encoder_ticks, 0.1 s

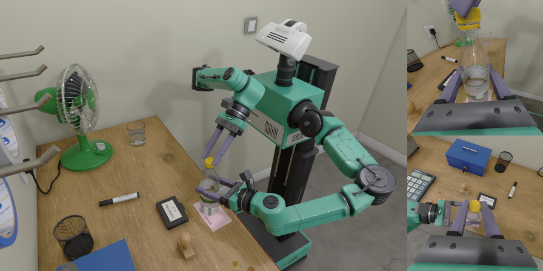R joints 106 -2 -72 80 -119 91 63, 465 164 222, 68 19 -70, 28 -96 1, 30. L joints 17 79 -37 105 -16 44 -101, 472 150 110, 37 -91 -21, -93 -38 0, 56. Torso joints 721. Camera 759 661 701, -40 -72 -57, -88 48 0
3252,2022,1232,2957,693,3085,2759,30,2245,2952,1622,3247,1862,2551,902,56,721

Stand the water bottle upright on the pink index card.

3256,2016,1230,2950,692,3092,2768,56,2239,2959,1626,3258,1866,2531,899,80,721
